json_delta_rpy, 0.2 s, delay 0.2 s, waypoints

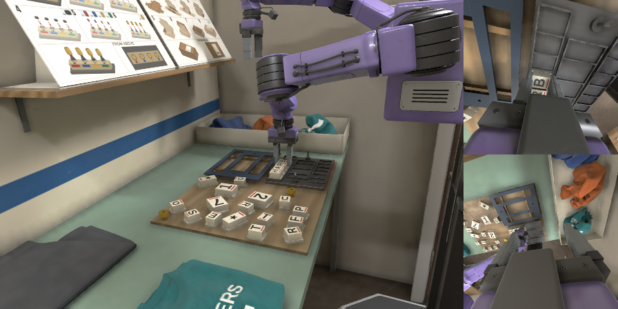R 596 -215 399, 0 0 -100, 0 -100 0, 94. L 435 -67 46, 0 0 -100, -100 -5 0, 33. Base. Camera 118 952 452, 43 -84 -33, -90 -44 -5

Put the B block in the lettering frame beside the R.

{"right": {"position": {"x": 0.5, "y": 0.4, "z": -0.2}}, "left": {"position": {"x": -0.6, "y": 0.2, "z": -0.2}, "rotation": {"roll": 0.1, "pitch": 0.1, "yaw": -0.6}, "grip": 0.40}}
